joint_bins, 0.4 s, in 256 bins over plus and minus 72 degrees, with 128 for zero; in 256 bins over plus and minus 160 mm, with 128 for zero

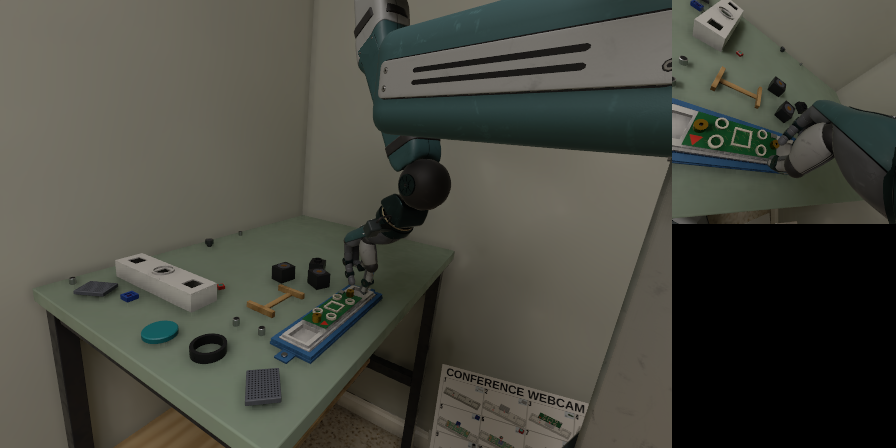R joints 1 72 140 -70 0, 350 10 861, 1 0 -100, 100 -2 1, 11, tips 15 28 124, 15 65 125, 6 43 74. Torso joints 837. Base. Camera -107 387 1133, 79 -55 -26, -55 -83 8

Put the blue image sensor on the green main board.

111 121 121 141 128 54 128 123 128 128 133 128 128 128 128 128 128 128 128
